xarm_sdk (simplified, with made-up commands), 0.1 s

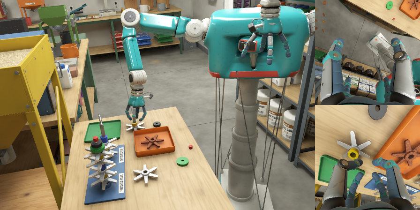R 244 -569 936, 13 -13 -98, 99 5 12, 35, tips 0 -24 123, 24 0 123, 0 24 123, -24 0 123. L 418 -18 1305, 0 0 -100, 0 -100 0, 126, tips 0 73 123, 73 0 123, 0 -73 123, -73 0 123. Base. Camera 1358 -209 1597, -87 -19 -46, -17 98 -8
right.set_servo_cartesian([243.8, -568.5, 935.5, 172.9, 7.7, 91.7])
right.set_gripper_position(234)
right.move_thumb(0.0, -23.8, 122.8)
right.move_index(23.7, 0.0, 123.4)
right.move_middle(0.0, 24.3, 123.5)
right.move_ring(-24.1, 0.0, 123.3)
left.set_servo_cartesian([418.2, -18.0, 1305.1, -180.0, 0.1, 0.0])
left.set_gripper_position(850)
left.move_thumb(0.0, 72.7, 123.1)
left.move_index(72.8, 0.0, 123.1)
left.move_middle(0.0, -72.8, 123.1)
left.move_ring(-72.8, 0.0, 123.1)
base.move(0.0, 0.0, 0.0)

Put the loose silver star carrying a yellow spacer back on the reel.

right.set_servo_cartesian([196.0, -557.9, 921.9, 172.8, 7.9, 91.6])
right.set_gripper_position(233)
right.move_thumb(0.0, -23.5, 122.8)
right.move_index(24.0, 0.0, 123.5)
right.move_middle(0.0, 24.5, 123.6)
right.move_ring(-23.7, 0.0, 123.2)
left.set_servo_cartesian([418.3, -18.0, 1305.1, -180.0, 0.2, 0.0])
base.move(0.1, 0.0, 0.0)
